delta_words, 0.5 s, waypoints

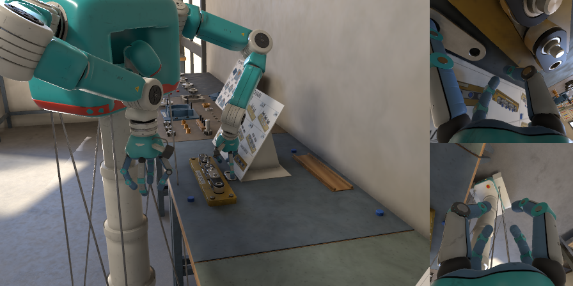R -156 395 817, -1 100 0, -100 -1 4, 44, tips 0 -29 123, 29 0 123, 0 29 123, -29 0 123. L 30 557 1361, -14 91 40, -95 -1 -31, 12, tips 0 13 123, 96 0 109, 0 -13 123, -96 0 108. Base. Camera 597, 0 34 94, 100 1 0

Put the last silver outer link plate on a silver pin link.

R right 0t500500500i499500500m500500500r500500500 L right 8 down 1 near 37 tipaway 1 open 1t500500500i500500500m500500500r499500500 B500500500
